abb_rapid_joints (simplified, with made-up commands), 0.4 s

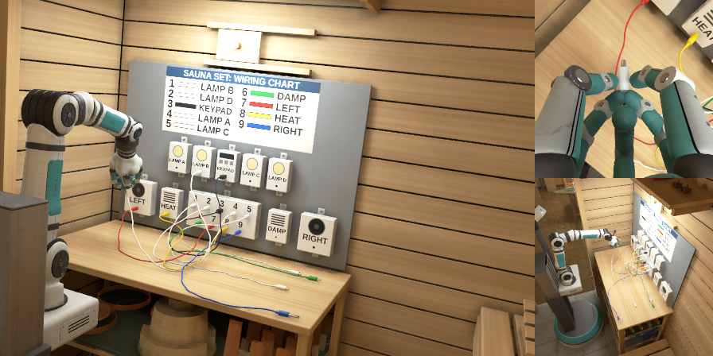R joints -10 -3 107 18 47 101, 591 151 218, 45 31 -84, -8 -92 -38, 18, tips 0 -24 147, 24 -8 147, 5 4 145, 13 -17 93, -5 -3 144. Torso joints 588. Base. Camera -893 -927 609, 92 35 -17, 37 -92 11
MoveAbsJ [-9.8,-2.7,106.7,18.3,46.9,100.8], v10, fine, tool0;
g_MoveTo 18.2;
Set_thumb [0.0,-24.0,146.6];
Set_index [23.9,-8.1,147.0];
Set_middle [5.3,3.6,144.6];
Set_ring [12.6,-16.7,93.5];
Set_little [-4.7,-3.3,144.4];
Set_torso [587.9];
Set_base [0.0,0.0,0.0];

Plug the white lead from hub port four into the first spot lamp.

MoveAbsJ [-10.1,-0.8,100.8,8.1,44.8,123.6], v150, fine, tool0;
g_MoveTo 16.5;
Set_thumb [0.0,-25.0,147.5];
Set_index [24.1,-7.8,147.3];
Set_middle [-2.1,-3.0,138.3];
Set_ring [12.6,-16.6,93.8];
Set_little [4.3,1.8,137.4];
